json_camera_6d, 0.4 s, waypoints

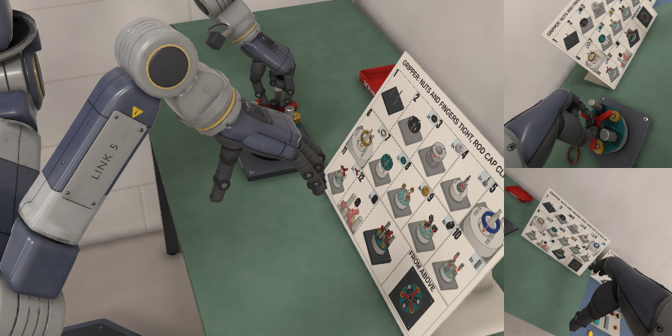R 15 20 820, 2 77 64, 96 -19 20, 96, tips 15 -12 123, 21 106 124, 4 106 125, -13 107 122, -28 104 102. L 43 -134 1323, 2 77 64, -97 -14 19, 12, tips 15 -29 124, 15 -67 125, 6 -45 63, -10 -42 56, -22 -42 51. Base. Camera 865, -2 -77 -64
{"right": {"position": [0.015, 0.020, 0.820], "rotation": [-0.278, -0.608, 0.743, 0.960, -0.192, 0.203], "gripper": 0.096, "thumb": [0.015, -0.012, 0.123], "index": [0.021, 0.106, 0.124], "middle": [0.004, 0.106, 0.125], "ring": [-0.013, 0.107, 0.122], "little": [-0.028, 0.104, 0.102]}, "left": {"position": [0.043, -0.134, 1.323], "rotation": [-0.236, 0.622, -0.746, -0.972, -0.137, 0.193], "gripper": 0.012, "thumb": [0.015, -0.029, 0.124], "index": [0.015, -0.067, 0.125], "middle": [0.006, -0.045, 0.063], "ring": [-0.010, -0.042, 0.056], "little": [-0.022, -0.042, 0.051]}, "base": [0.000, 0.000, 0.000]}

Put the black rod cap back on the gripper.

{"right": {"position": [0.015, 0.020, 0.820], "rotation": [-0.279, -0.608, 0.743, 0.960, -0.191, 0.203], "gripper": 0.096, "thumb": [0.015, -0.012, 0.123], "index": [0.021, 0.106, 0.124], "middle": [0.004, 0.106, 0.125], "ring": [-0.013, 0.107, 0.122], "little": [-0.028, 0.104, 0.102]}, "left": {"position": [0.043, -0.145, 1.317], "rotation": [-0.236, 0.622, -0.747, -0.972, -0.137, 0.193], "gripper": 0.013, "thumb": [0.015, -0.027, 0.124], "index": [0.015, -0.066, 0.125], "middle": [0.007, -0.045, 0.071], "ring": [-0.010, -0.040, 0.062], "little": [-0.021, -0.040, 0.058]}, "base": [0.000, 0.000, 0.000]}
